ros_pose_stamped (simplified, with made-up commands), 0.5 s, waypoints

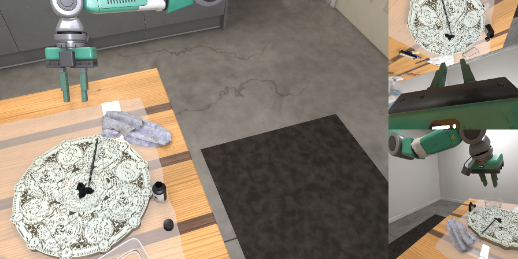R 154 -639 254, 59 -13 -80, 21 98 0, 33. Base. Camera 814 -501 884, -61 16 -78, 24 97 1
pose: {position: {x: 0.1545, y: -0.6386, z: 0.2543}, orientation: {x: 0.100, y: 0.943, z: -0.035, w: 0.316}}
gripper: {position: 0.0332}
base: {forward: 0.0000, left: 0.0000, turn_left: 0.000}

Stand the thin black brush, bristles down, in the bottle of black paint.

pose: {position: {x: 0.1546, y: -0.6389, z: 0.1277}, orientation: {x: 0.100, y: 0.943, z: -0.035, w: 0.316}}
